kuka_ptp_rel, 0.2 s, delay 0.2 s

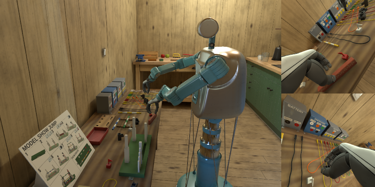R joints 59 60 -71 101 33 -80 91, 512 -397 163, 0 0 -100, 71 -71 0, 20, tips 15 29 124, 21 64 126, 4 64 126. L joints 53 -10 -88 69 13 -73 75, 432 -148 70, 0 0 -100, -97 23 0, 27, tips 15 -26 124, 21 -68 126, 4 -68 126. Torso joints 364. Base. Camera 299 1432 725, 14 -94 -30, -99 -14 -1

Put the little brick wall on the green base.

R: PTP_REL {A1 0.02, A2 -0.05, A3 -0.01, A4 -0.03, A5 -0.01, A6 -0.03, A7 -0.01}
R: GRIP(20.6)
L: PTP_REL {A1 -1.25, A2 -0.87, A3 -0.53, A4 -3.67, A5 -1.09, A6 2.92, A7 0.28}
L: GRIP(24.6)
